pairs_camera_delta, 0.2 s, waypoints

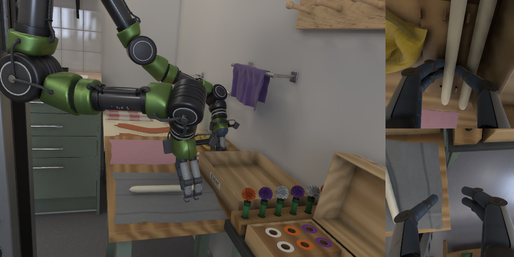R -13 148 743, 9 96 25, 31 21 -93, 45, tips 0 -31 146, 12 31 146, -12 31 146. L 104 101 1241, -4 95 30, 28 30 -91, 17, tips 0 17 144, 12 -17 146, -12 -18 146. Camera 455, 10 -95 -28

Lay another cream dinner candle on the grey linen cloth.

R: position x=+0 y=+0 z=+0 grip=+1 thumb thumb_x=+0 thumb_y=+0 thumb_z=+0 index index_x=+0 index_y=+0 index_z=+0 middle middle_x=+0 middle_y=+0 middle_z=+0 | L: position x=-1 y=-17 z=-6 rotation rx=-0.2 ry=-0.2 rz=-0.4 grip=-15 thumb thumb_x=+0 thumb_y=-6 thumb_z=-2 index index_x=+0 index_y=+7 index_z=-2 middle middle_x=+0 middle_y=+5 middle_z=-1
